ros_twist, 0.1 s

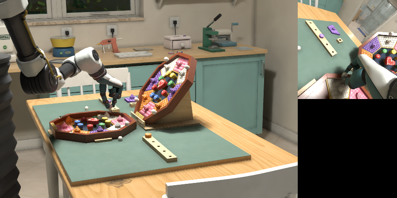R 530 -352 856, 0 0 -100, 76 -65 0, 4, tips 15 32 124, 16 57 125, 7 45 63, -10 43 56, -22 42 51. Base. Camera -1301 -821 1331, 96 17 -24, 17 -99 -2

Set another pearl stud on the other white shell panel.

twist: {linear: {x: 0.000, y: 0.000, z: 0.000}, angular: {x: 0.00, y: 0.00, z: 0.00}}
gripper: {position: 0.000}
thumb: {thumb_x: 0.000, thumb_y: 0.000, thumb_z: 0.000}
index: {index_x: 0.000, index_y: 0.000, index_z: 0.000}
middle: {middle_x: 0.000, middle_y: 0.000, middle_z: 0.000}
ring: {ring_x: 0.000, ring_y: 0.000, ring_z: 0.000}
little: {little_x: 0.000, little_y: 0.000, little_z: 0.000}
cmd_vel: {linear: {x: 0.000, y: 0.000}, angular: {z: 0.00}}
